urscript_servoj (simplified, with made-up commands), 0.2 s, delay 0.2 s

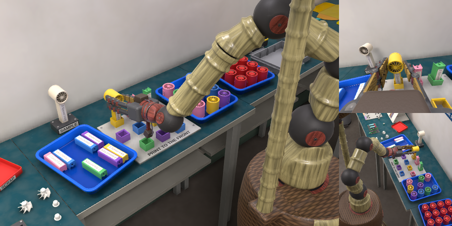R joints -58 -14 63 96 -124 55 157, 513 417 924, 95 24 -22, 22 -97 -9, 47. Torso joints 46. Base. Camera -565 781 1660, 72 -38 -58, -47 -88 -1
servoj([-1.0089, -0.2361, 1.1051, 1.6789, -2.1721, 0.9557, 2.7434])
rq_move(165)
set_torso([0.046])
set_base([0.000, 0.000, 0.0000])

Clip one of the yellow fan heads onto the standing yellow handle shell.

servoj([-1.0094, -0.2533, 1.0977, 1.6913, -2.1654, 0.9450, 2.7394])
rq_move(183)
set_base([0.000, 0.000, -0.0001])
